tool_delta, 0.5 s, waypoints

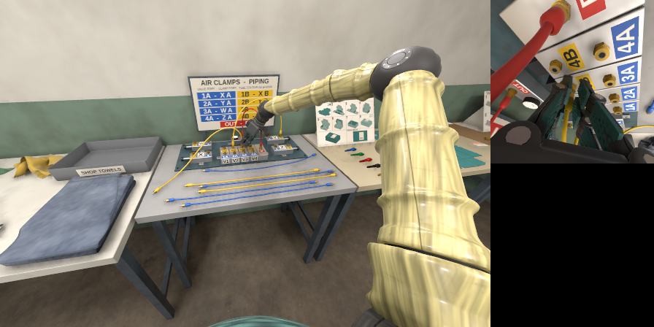R 0 428 839, -45 86 23, -50 -3 -87, 12. Base. Head -18 34. Camera 510, 0 57 82, 100 0 0

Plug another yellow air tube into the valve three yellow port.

R509496517492501487488 B500500500
